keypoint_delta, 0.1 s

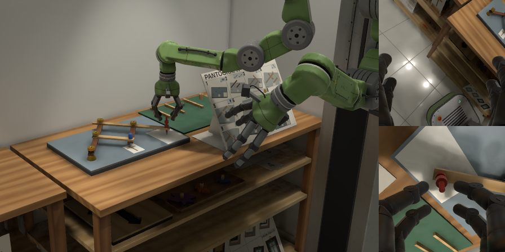R -71 714 1860, -2 99 10, -100 -1 -10, 31, tips 18 -24 147, 18 23 147, -18 24 147, -18 -24 147. L 119 498 1157, -62 73 29, 8 -31 95, 126, tips 18 74 147, 18 -74 147, -18 -74 147, -18 74 147. Base. Camera 809, 1 38 93, 100 -2 0

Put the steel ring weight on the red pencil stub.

R500466502506500500497500501t500499500i500501500m500501500r500499500 L500500500501500500500500500 B500500500
